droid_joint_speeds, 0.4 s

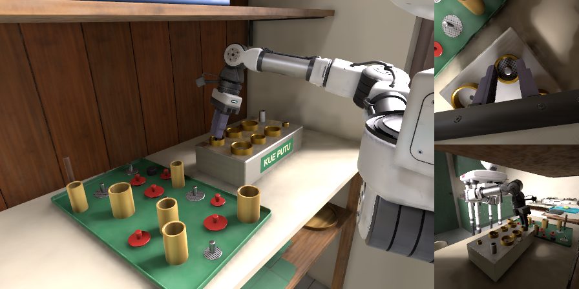R joints 63 101 -82 87 115 -86 131, 786 -103 128, 8 31 -95, 97 -25 0, 30. Torso joints 529. Base. Camera 154 345 420, 75 -53 -40, -59 -81 -3

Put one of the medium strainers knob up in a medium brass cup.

[-0.08, 0.08, 0.06, 0.24, 0.10, 0.02, 0.10, 0.73, -0.001, 0.000, 0.000, 0.000]
